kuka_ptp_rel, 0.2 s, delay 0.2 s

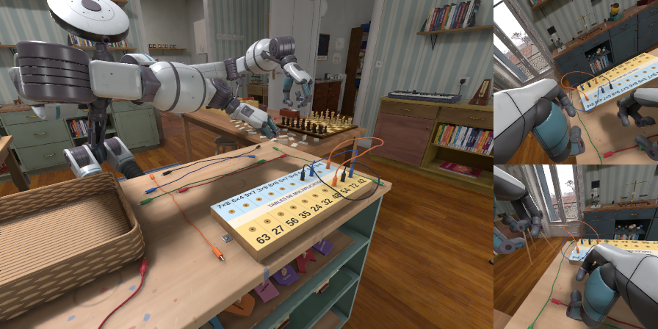R joints 133 13 -101 101 44 -62 135, 776 269 115, 15 60 -78, 96 -27 -2, 11, tips 24 36 133, 26 81 135, 8 54 93. L joints 135 64 -87 94 89 -62 19, 836 363 213, 0 -10 -99, -97 25 -2, 11, tips 24 -36 133, 26 -81 135, 8 -55 93. Torso joints 282. Camera 1193 -467 372, -53 74 -41, 82 58 -2

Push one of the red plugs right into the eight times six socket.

R: PTP_REL {A1 -1.95, A2 -1.55, A3 -1.09, A4 -2.26, A5 -2.19, A6 0.84, A7 1.19}
R: GRIP(10.9)
L: PTP_REL {A1 -0.78, A2 5.18, A3 0.57, A4 3.73, A5 1.53, A6 3.25, A7 7.70}
SET_torso({t1 -1.3})
